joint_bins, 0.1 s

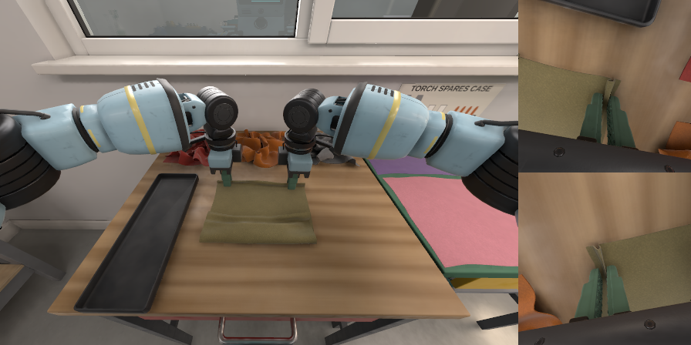R joints 132 21 -93 80 95 -89 -30, 596 -91 793, 1 1 -100, -100 2 -1, 8. L joints 134 18 -97 76 97 -87 -33, 608 89 793, 0 1 -100, 100 0 0, 8. Torso joints 242. Base. Head 0 42. Camera 246 0 1148, 74 0 -67, 0 -100 0

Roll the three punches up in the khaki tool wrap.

128 128 128 129 128 128 128 12 128 129 128 131 127 129 130 12 128 128 128 128 128 128
